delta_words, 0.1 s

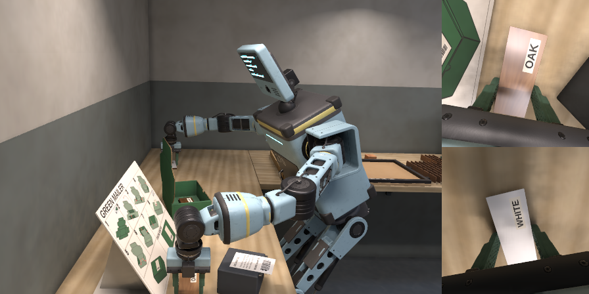R -269 615 1962, -1 100 4, 98 0 21, 55. L -70 617 841, -1 99 13, 100 0 6, 55. Base. Camera 631, 1 25 97, 100 -3 0

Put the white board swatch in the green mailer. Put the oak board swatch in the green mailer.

R up 3 close 10 L up 2 tipaway 0 close 9 B500500500
